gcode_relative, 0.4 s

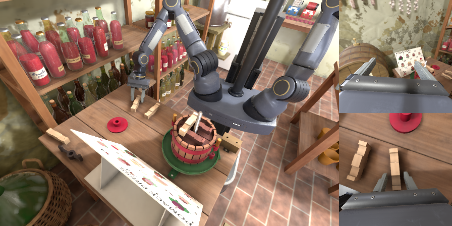R 261 -483 787, 39 11 -92, 27 -96 0, 46. L 330 277 1201, 82 -57 -7, -57 -81 -14, 110. Base. Camera 850 -43 1439, -64 -26 -72, -44 89 7

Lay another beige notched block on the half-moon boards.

T1 G91 G1 X0.5 Y0.1 Z-0.1 A0.0 B0.2 C0.1 S4.9
